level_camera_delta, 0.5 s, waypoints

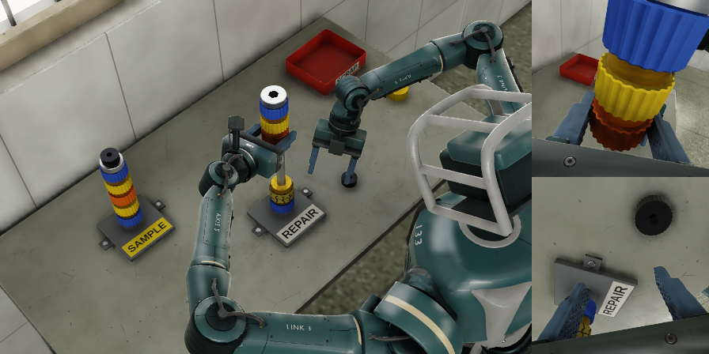R 88 1304 1029, -22 93 -29, 95 14 -27, 74. L -25 1092 972, 51 27 81, 85 -1 -53, 55. Base. Camera 1375, -3 79 62, 100 4 0

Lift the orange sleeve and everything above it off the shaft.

R473485485477538509500 L468498446500500500490 B500500500
